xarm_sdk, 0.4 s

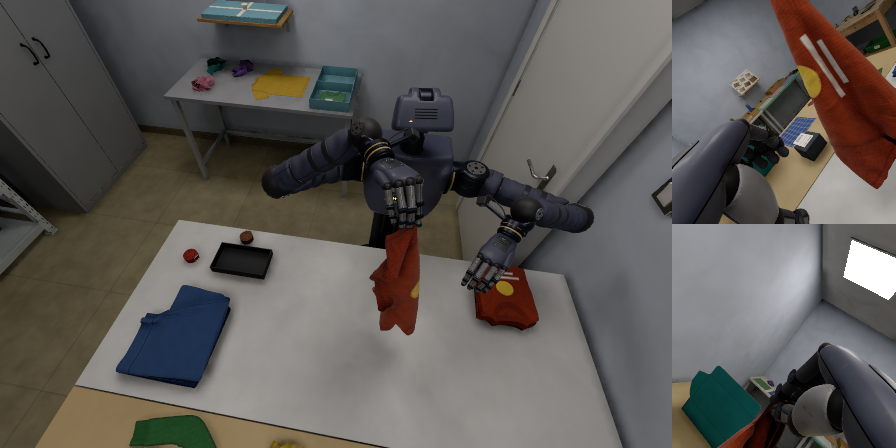R 534 -29 1442, 62 35 -71, 61 35 71, 0, tips 14 41 125, 21 51 126, 2 47 125, -13 47 121, -28 48 109. L 480 177 1182, 35 -23 -91, -76 49 -42, 60, tips 15 -9 125, 21 -84 125, 4 -84 125, -12 -85 121, -27 -87 110. Base. Camera 941 -127 1908, -62 -9 -78, -16 99 2
right.set_servo_cartesian([534.2, -29.1, 1441.5, 134.9, 0.1, 119.9])
right.set_gripper_position(0)
right.move_thumb(14.4, 40.9, 124.5)
right.move_index(20.9, 50.7, 125.8)
right.move_middle(2.3, 46.8, 125.2)
right.move_ring(-12.7, 47.2, 121.2)
right.move_little(-27.6, 48.5, 109.3)
left.set_servo_cartesian([479.6, 176.9, 1182.5, -155.2, -0.1, -122.8])
left.set_gripper_position(531)
left.move_thumb(14.7, -9.3, 124.5)
left.move_index(21.2, -84.3, 125.4)
left.move_middle(4.2, -84.3, 125.4)
left.move_ring(-12.3, -85.0, 121.2)
left.move_little(-27.2, -86.7, 109.6)
base.move(0.0, 0.0, 0.0)

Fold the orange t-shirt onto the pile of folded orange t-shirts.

right.set_servo_cartesian([534.1, -29.3, 1441.7, 134.9, 0.1, 119.8])
right.move_thumb(19.8, 75.5, 106.3)
right.move_index(19.0, 29.7, 115.7)
right.move_middle(5.0, 37.6, 119.8)
right.move_ring(-12.7, 47.0, 121.1)
right.move_little(-27.5, 48.4, 109.3)
left.set_servo_cartesian([479.5, 177.0, 1182.5, -155.2, -0.1, -122.8])
left.set_gripper_position(529)
left.move_thumb(14.8, -9.4, 124.5)
left.move_index(21.1, -84.5, 125.4)
left.move_middle(4.3, -84.8, 125.4)
left.move_ring(-12.2, -84.2, 122.1)
left.move_little(-27.1, -86.7, 109.6)
base.move(0.1, 0.0, 0.0)
